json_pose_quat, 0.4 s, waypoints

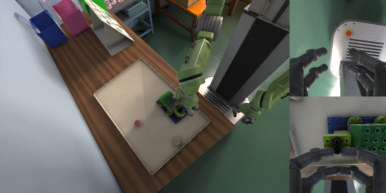R 415 -20 836, 1 0 -100, -4 -100 0, 10, tips 19 -13 130, 18 13 130, -18 6 129, -18 -6 129. L 124 192 559, 0 0 -100, 11 -99 0, 40, tips 18 28 146, 18 -28 146, -18 -28 146, -18 28 146. Base. Camera 640 134 1516, -16 -43 -89, -76 62 -17
{"right": {"position": [0.415, -0.020, 0.836], "rotation": [0.002, -1.000, 0.019, -0.004], "gripper": 0.010, "thumb": [0.019, -0.013, 0.130], "index": [0.018, 0.013, 0.130], "middle": [-0.018, 0.006, 0.129], "ring": [-0.018, -0.006, 0.129]}, "left": {"position": [0.124, 0.192, 0.559], "rotation": [0.001, 0.998, 0.055, 0.000], "gripper": 0.040, "thumb": [0.018, 0.028, 0.146], "index": [0.018, -0.028, 0.146], "middle": [-0.018, -0.028, 0.146], "ring": [-0.018, 0.028, 0.146]}, "base": [0.000, 0.000, 0.000]}

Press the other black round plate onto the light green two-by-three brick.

{"right": {"position": [0.416, -0.020, 0.840], "rotation": [0.000, -1.000, 0.019, 0.001], "gripper": 0.008, "thumb": [0.019, -0.014, 0.130], "index": [0.018, 0.014, 0.131], "middle": [-0.018, 0.007, 0.129], "ring": [-0.018, -0.007, 0.129]}, "left": {"rotation": [0.001, 0.998, 0.055, -0.001]}}
